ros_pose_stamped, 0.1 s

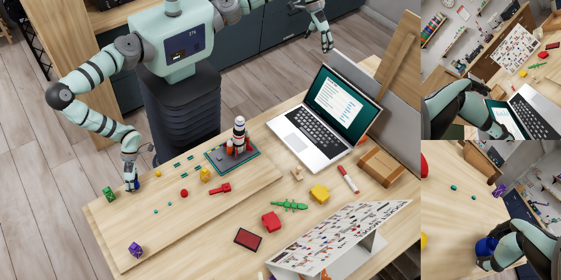R 335 -427 35, 2 -2 -100, 75 -66 3, 34, tips 12 15 104, 18 62 105, 3 61 105. L 437 339 440, 0 0 -100, -100 0 0, 81, tips 13 10 103, 18 -89 104, 3 -90 105. Base. Camera 1097 -550 1254, -51 32 -80, 56 83 -2
right_pose: {position: {x: 0.3349, y: -0.4272, z: 0.0352}, orientation: {x: 0.912, y: 0.411, z: 0.005, w: 0.014}}
right_gripper: {position: 0.0338}
right_thumb: {thumb_x: 0.0124, thumb_y: 0.0151, thumb_z: 0.1042}
right_index: {index_x: 0.0180, index_y: 0.0619, index_z: 0.1051}
right_middle: {middle_x: 0.0033, middle_y: 0.0612, middle_z: 0.1049}
left_pose: {position: {x: 0.4375, y: 0.3387, z: 0.4401}, orientation: {x: 0.707, y: -0.707, z: -0.002, w: 0.000}}
left_gripper: {position: 0.0806}
left_thumb: {thumb_x: 0.0127, thumb_y: 0.0103, thumb_z: 0.1033}
left_index: {index_x: 0.0178, index_y: -0.0890, index_z: 0.1043}
left_middle: {middle_x: 0.0034, middle_y: -0.0895, middle_z: 0.1052}
base: {forward: 0.0000, left: 0.0000, turn_left: 0.000}

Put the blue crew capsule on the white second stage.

right_pose: {position: {x: 0.3362, y: -0.4232, z: 0.0455}, orientation: {x: 0.911, y: 0.413, z: 0.005, w: 0.014}}
right_gripper: {position: 0.0172}
right_thumb: {thumb_x: 0.0136, thumb_y: 0.0270, thumb_z: 0.1024}
right_index: {index_x: 0.0179, index_y: 0.0569, index_z: 0.1044}
right_middle: {middle_x: 0.0033, middle_y: 0.0574, middle_z: 0.1044}
left_pose: {position: {x: 0.4376, y: 0.3385, z: 0.4401}, orientation: {x: 0.707, y: -0.707, z: -0.002, w: 0.000}}
base: {forward: 0.0000, left: -0.0001, turn_left: 0.000}
